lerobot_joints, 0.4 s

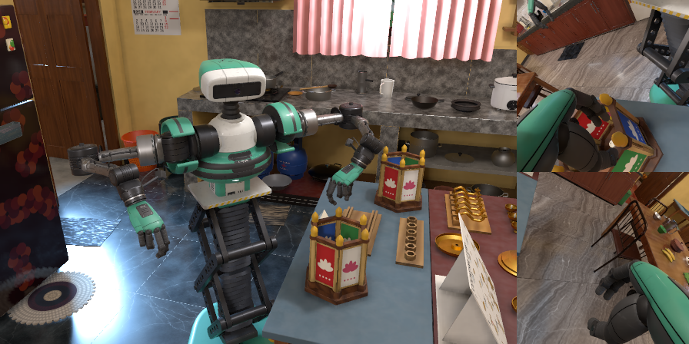R joints 102 104 -89 122 92 -63 3, 397 -400 331, 0 0 -100, 96 26 0, 34, tips 15 22 124, 24 71 125, 6 72 125, -10 40 66, -21 39 60. L joints 63 92 -59 121 125 -74 -66, 328 271 288, -1 0 -100, 3 100 0, 40, tips 15 -20 124, 24 -74 125, 6 -74 125, -10 -40 66, -21 -39 59. Torso joints 315. Base. Camera 1491 -624 1031, -82 41 -40, 45 89 -2
{"right_j1.pos": 102.0, "right_j2.pos": 104.4, "right_j3.pos": -88.7, "right_j4.pos": 121.7, "right_j5.pos": 91.6, "right_j6.pos": -62.7, "right_j7.pos": 2.6, "right_grip.pos": 35, "right_thumb_x.pos": 15.4, "right_thumb_y.pos": 22.2, "right_thumb_z.pos": 124.1, "right_index_x.pos": 23.6, "right_index_y.pos": 70.9, "right_index_z.pos": 125.3, "right_middle_x.pos": 6.2, "right_middle_y.pos": 71.5, "right_middle_z.pos": 125.4, "right_ring_x.pos": -9.9, "right_ring_y.pos": 40.1, "right_ring_z.pos": 66.2, "right_little_x.pos": -21.2, "right_little_y.pos": 39.1, "right_little_z.pos": 59.8, "left_j1.pos": 63.2, "left_j2.pos": 91.6, "left_j3.pos": -59.2, "left_j4.pos": 121.4, "left_j5.pos": 124.7, "left_j6.pos": -73.8, "left_j7.pos": -66.2, "left_grip.pos": 41, "left_thumb_x.pos": 14.7, "left_thumb_y.pos": -19.6, "left_thumb_z.pos": 124.4, "left_index_x.pos": 23.7, "left_index_y.pos": -73.9, "left_index_z.pos": 125.5, "left_middle_x.pos": 6.4, "left_middle_y.pos": -74.3, "left_middle_z.pos": 125.0, "left_ring_x.pos": -9.9, "left_ring_y.pos": -40.1, "left_ring_z.pos": 66.5, "left_little_x.pos": -20.9, "left_little_y.pos": -39.1, "left_little_z.pos": 59.5, "t1.pos": 315.4, "forward.pos": 0.0, "left.pos": 0.0, "turn_left.pos": 0.0}

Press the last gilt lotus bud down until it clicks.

{"right_j1.pos": 102.0, "right_j2.pos": 104.3, "right_j3.pos": -88.7, "right_j4.pos": 121.7, "right_j5.pos": 91.6, "right_j6.pos": -62.7, "right_j7.pos": 2.6, "right_grip.pos": 36, "right_thumb_x.pos": 15.4, "right_thumb_y.pos": 22.1, "right_thumb_z.pos": 124.1, "right_index_x.pos": 23.6, "right_index_y.pos": 70.8, "right_index_z.pos": 125.3, "right_middle_x.pos": 6.2, "right_middle_y.pos": 71.5, "right_middle_z.pos": 125.4, "right_ring_x.pos": -9.9, "right_ring_y.pos": 40.0, "right_ring_z.pos": 66.4, "right_little_x.pos": -20.5, "right_little_y.pos": 39.0, "right_little_z.pos": 59.2, "left_j1.pos": 61.7, "left_j2.pos": 91.7, "left_j3.pos": -60.5, "left_j4.pos": 121.8, "left_j5.pos": 123.6, "left_j6.pos": -71.4, "left_j7.pos": -66.9, "left_grip.pos": 42, "left_thumb_x.pos": 15.4, "left_thumb_y.pos": -19.2, "left_thumb_z.pos": 124.3, "left_index_x.pos": 23.7, "left_index_y.pos": -74.1, "left_index_z.pos": 125.5, "left_middle_x.pos": 6.4, "left_middle_y.pos": -74.5, "left_middle_z.pos": 125.0, "left_ring_x.pos": -9.9, "left_ring_y.pos": -40.1, "left_ring_z.pos": 66.7, "left_little_x.pos": -21.0, "left_little_y.pos": -38.4, "left_little_z.pos": 58.7, "t1.pos": 315.3, "forward.pos": 0.0, "left.pos": 0.0, "turn_left.pos": 0.0}
